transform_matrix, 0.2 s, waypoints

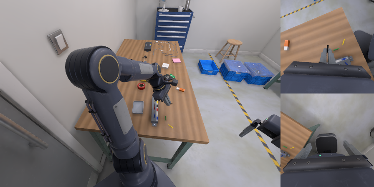R 443 -49 991, 0 0 -100, 0 -100 0, 110. L 380 325 903, 33 -36 -87, -89 -43 -16, 4. Camera 17 68 1398, 39 58 -71, 83 -56 0
right matrix: 1.000 0.000 -0.003 0.443 0.000 -1.000 -0.001 -0.049 -0.003 0.001 -1.000 0.991; gripper: 0.110
left matrix: 0.320 -0.888 0.330 0.380 -0.827 -0.432 -0.360 0.325 0.462 -0.157 -0.873 0.903; gripper: 0.004

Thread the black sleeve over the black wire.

right matrix: 1.000 0.000 -0.001 0.443 0.000 -1.000 -0.001 -0.049 -0.001 0.001 -1.000 0.991
left matrix: 0.295 -0.745 0.598 0.350 -0.469 -0.658 -0.589 0.389 0.833 -0.107 -0.543 0.907; gripper: 0.000
